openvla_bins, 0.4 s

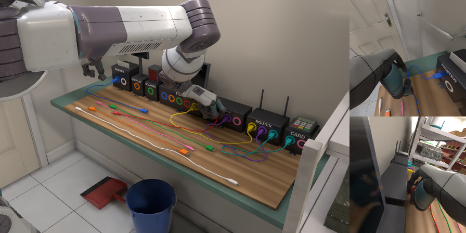R 167 6 1324, 39 78 49, 65 14 -75, 0, tips 11 58 130, 30 72 134, 9 56 79. L -376 -183 1537, 13 70 70, 84 29 -45, 13, tips 24 -35 133, 26 -82 135, 9 -54 93. Base. Camera 730, 0 -86 -51

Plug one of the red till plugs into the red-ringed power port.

131 126 132 128 128 128 0 126 121 133 127 134 132 128 129 127 128 128 128 127 128 128 29 128 128 128 128 128 128 128 128 128 128 128 128
